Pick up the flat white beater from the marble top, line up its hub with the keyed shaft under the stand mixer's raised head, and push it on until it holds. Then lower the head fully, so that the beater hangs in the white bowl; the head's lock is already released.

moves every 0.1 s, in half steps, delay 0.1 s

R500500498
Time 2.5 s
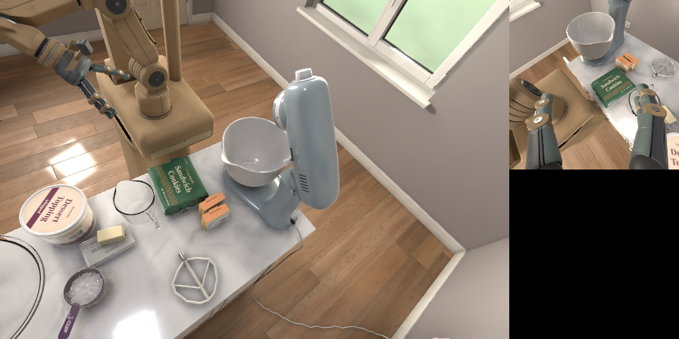C554 R435620377576564505499509400106t500437622i510562623m490562623e429582412

hold
hold
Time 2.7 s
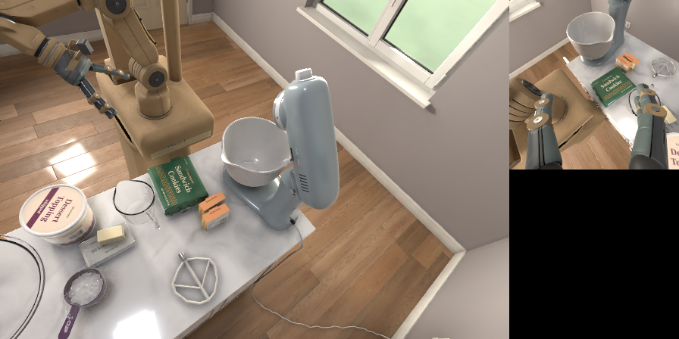C554 R435620377576564504499508400106t500437622i510562623m490562623e429582412

R502500496
hold
hold
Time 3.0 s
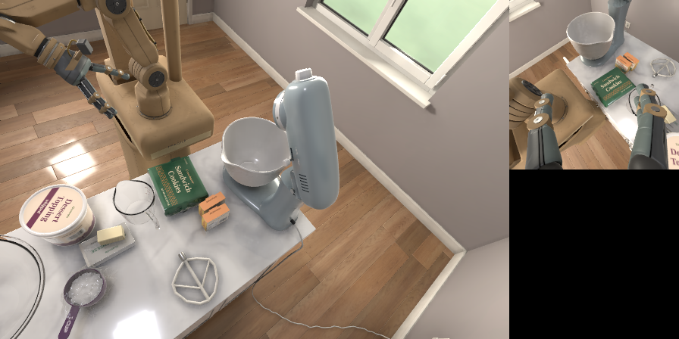C554 R435620377576564504499508400106t500437622i510562623m490562623e429582412

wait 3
R502502496
R505510485503498506500t500506500i500494500m500494500
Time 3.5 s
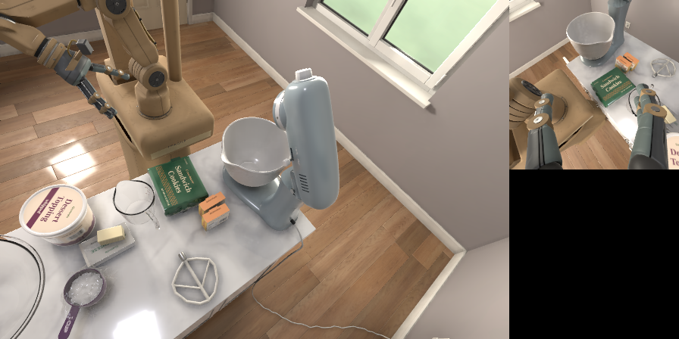C554 R435620377576564504499508400106t500437622i510562623m490562623e429582412

R509522469507494511500t500512500i500489500m500489500
R514540440508490521500i500489500m500489500
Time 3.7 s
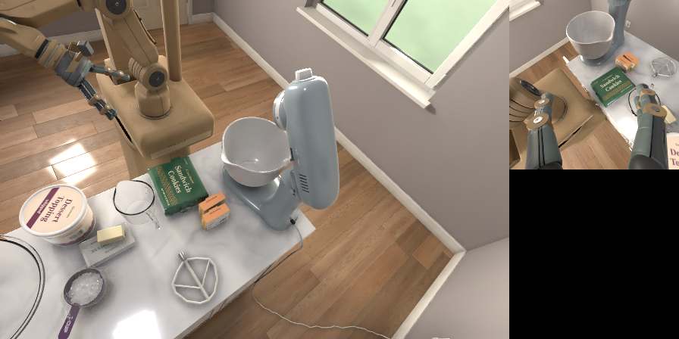C554 R436622375574567507500510400105t500440623i510559624m490559624e429582409

R522554413509492531500t500510499i500490499m500490499
R530558395504498538500t500507499i500496499m500496499
